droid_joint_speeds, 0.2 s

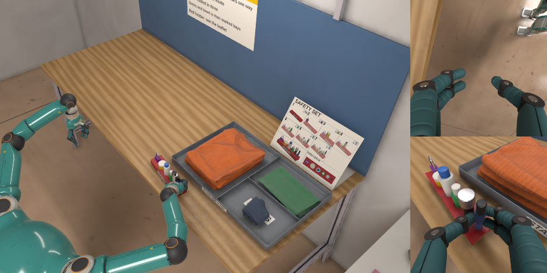R joints 117 75 -88 101 -117 32 -50, 705 -157 74, 71 39 -59, 52 -85 6, 9, tips 0 -12 144, 12 13 146, -12 14 146. L joints 127 78 -72 71 -80 110 -149, 580 364 180, 0 0 -100, -99 -11 0, 42, tips 0 30 146, 12 -29 147, -12 -29 147. Torso joints 335. Base. Camera -196 -975 1488, 59 43 -68, 58 -81 -1

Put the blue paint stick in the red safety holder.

[-0.01, -0.02, 0.00, -0.01, 0.00, 0.01, -0.01, 1.00, 0.000, 0.000, 0.000, 0.000, 0.000, 0.000, 0.000, 0.000, 0.000, 0.00, 0.00, 0.00, 0.00, 0.00, 0.00, 0.00, 0.67, 0.000, 0.000, 0.000, 0.000, 0.000, 0.000, 0.000, 0.000, 0.000, 0.000, 0.000, 0.000, 0.00]
